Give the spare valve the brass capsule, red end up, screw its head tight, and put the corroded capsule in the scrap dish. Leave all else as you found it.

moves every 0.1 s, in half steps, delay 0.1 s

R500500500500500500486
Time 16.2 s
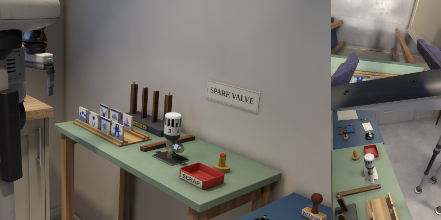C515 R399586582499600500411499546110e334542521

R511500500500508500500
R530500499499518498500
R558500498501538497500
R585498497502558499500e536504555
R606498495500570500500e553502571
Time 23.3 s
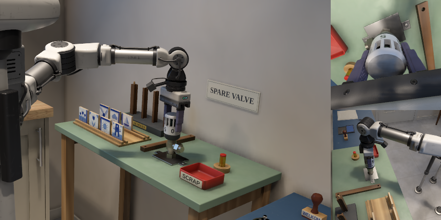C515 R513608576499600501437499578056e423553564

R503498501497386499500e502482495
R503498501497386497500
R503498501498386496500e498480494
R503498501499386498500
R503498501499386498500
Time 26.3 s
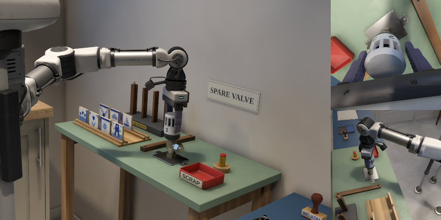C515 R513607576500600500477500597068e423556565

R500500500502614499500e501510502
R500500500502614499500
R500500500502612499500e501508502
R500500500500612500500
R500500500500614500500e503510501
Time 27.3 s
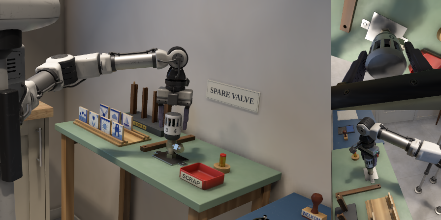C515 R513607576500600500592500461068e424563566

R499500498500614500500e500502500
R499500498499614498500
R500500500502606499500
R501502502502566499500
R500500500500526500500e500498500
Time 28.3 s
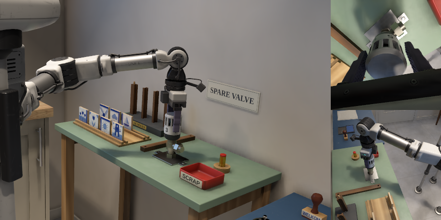C515 R513607576500600500525500403060e424564567

R500500500500500500460
R500500500500500500490
R500500500500500500490
R500500500500500500490
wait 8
R500500500500454500500
R500500500500408500500e497490499
R500500500500388500500
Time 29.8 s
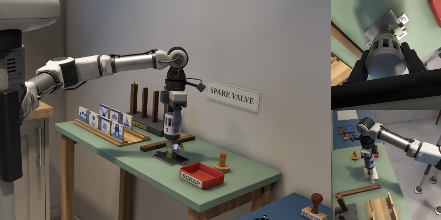C515 R513607576500600500546500411056e424564566

R500500500498386501500
R500500500498386501500e497490499
R500500500498386501500
R500500500498386501500
R500500500498386501500e499490498
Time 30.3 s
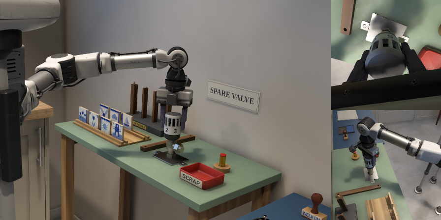C515 R513607576500600501600500495056e424562566

R500500500498386501500
R500500500498386501500e499490498
R500498500497386499500
R500498500497386499500e499488498
R500498500497386499500
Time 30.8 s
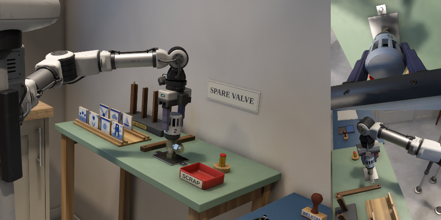C515 R513607576500600501554499584056e424559566

R500498500497386499500e499488498
R500498500497388499500
R500498500497388499500e499486498
R500498500497386499500
R500498500497386499500e498484496
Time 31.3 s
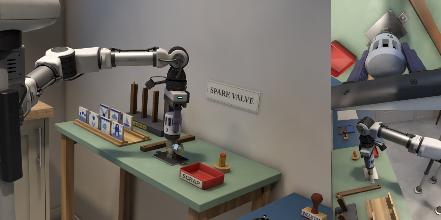C515 R513607576499600501455499589056e424555565

R502498499497386499500
R502498499497386499500e498486496
R502498499497386499500
R502498499499386498500e496482495
R502498499499386498500
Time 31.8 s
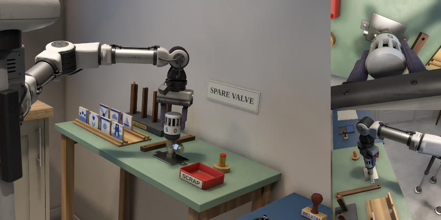C515 R513607576499600501400499506056e424551564

R502498499499386498500e498480494
R502498499499386498500
R502498499499386498500e497478493
R502498499499386498500
R502498499499394498511e497478493
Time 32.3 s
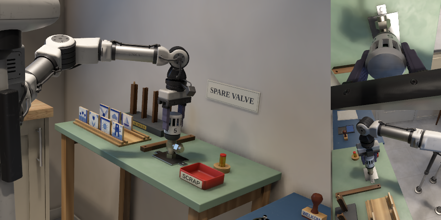C515 R513607576499600500446500416056e424546562

R502498499499434498500
R502498499499476498500
hold
R500502500500508500500
R500502500502546499500
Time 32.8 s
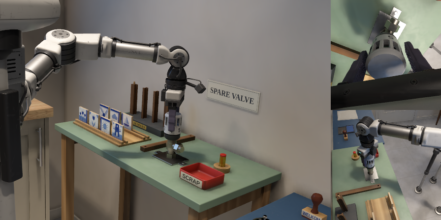C515 R513607576500600500482500402067e424544562

R500500500502588499500e496516506
R498500501500610500500
R500500500500614500500e499520507
R501500502500614500500
R500500500502614499500e500514504
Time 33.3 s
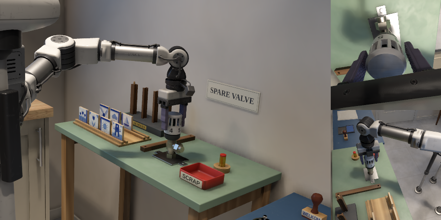C515 R513607576500600500414500448067e423550564

R500500500502614499500
R498500501500614500500e500516504
R500502500500612500500
R500500500500612500500e502516504
R500500500502614499500
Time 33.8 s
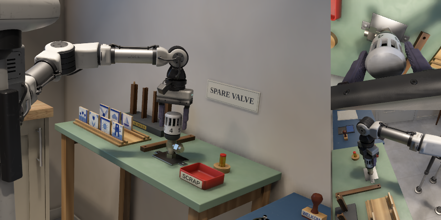C515 R513607576500600500412500548067e423554565

R500500500502614499500e499512503
R500502500500614500500
R500500500500614500500e501510502
R500500500502614499500
R500500500502614499500e501510502
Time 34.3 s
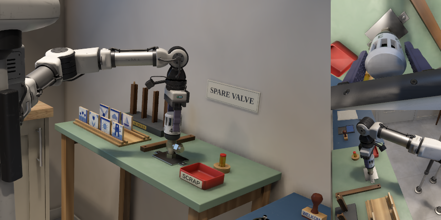C515 R513607576500600500498500600067e423558566

R500500500500614500500
R500500500500612500500e503508501
R500500500502612499500
R500500500502614499500e503506501
R500500500500614500500
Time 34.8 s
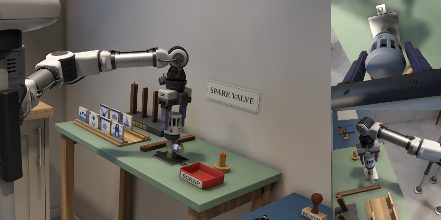C515 R513607576500600500585500552067e424561566

R500500500500614500500e503508501
R500500500499614498500
R500500500501614497500e496506502
R500502500502614499500
R500500500500614500500e500508500
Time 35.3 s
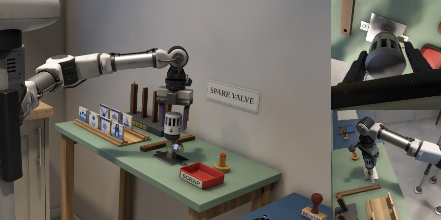C515 R513607576500600500588500452067e424563566

R500500500500612500500
R498500501502604499500e498504501
R500500500502568499500
R500500500500526500500
hold
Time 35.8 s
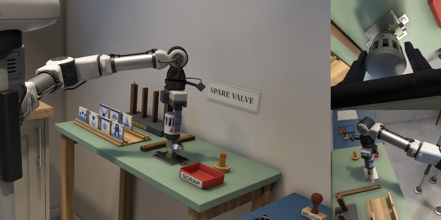C515 R513607576500600501525500403067e424564567

R500500500500500500460
R500498500500500500460
R500498500500500500460
R500500500
R500500500500498500460
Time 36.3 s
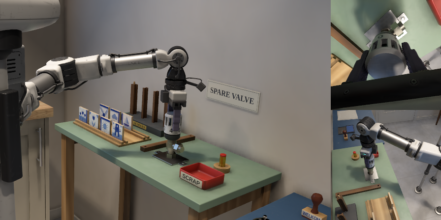C515 R513607576500600500524500403056e424564566

R500500500500498500490
R500500500500500500490
R500500500500500500490
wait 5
R500500500500454500500
R500500500498408501500e497490499
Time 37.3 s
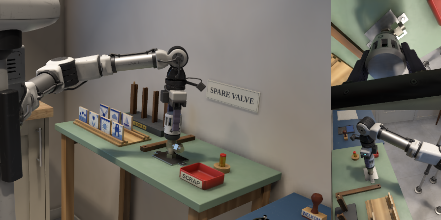C515 R513607576500600500537500407056e424564567

R500500500498388501500
R500500500498386501500
R500500500498386501500e497494499
R500500500498386501500
R500500500498386501500e499490498
